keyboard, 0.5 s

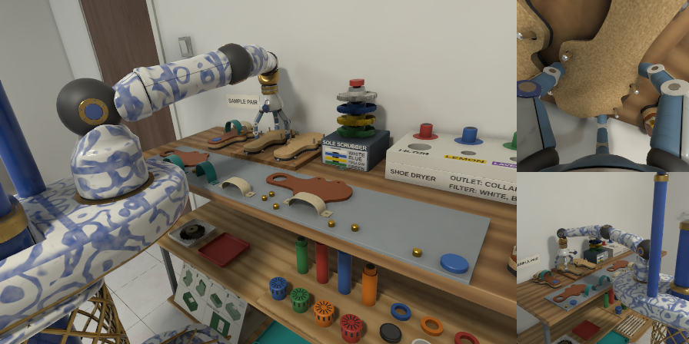R 23 329 1109, 0 100 1, -73 0 69, 112, tips 0 -66 147, 55 30 147, -54 30 147. Base. Camera 370, -4 40 92, 99 10 0

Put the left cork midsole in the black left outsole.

> z14 thumb 0 -19 -1 index 20 15 0 middle -21 16 -1
